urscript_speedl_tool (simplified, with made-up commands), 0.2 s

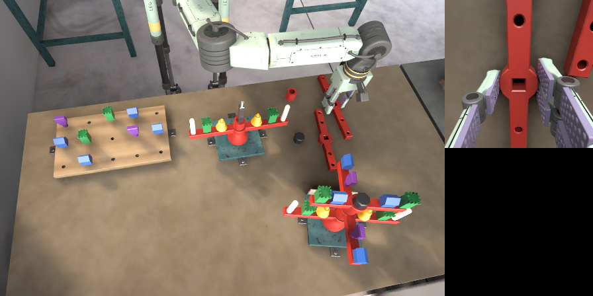R 363 755 543, 0 100 0, -98 0 -21, 38. Camera 776, 2 89 46, 100 -2 0

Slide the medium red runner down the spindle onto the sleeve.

speedl(in_tool([0.000, 0.000, 0.000, 0.00, 0.00, 0.00]), a=5)
rq_move(253)
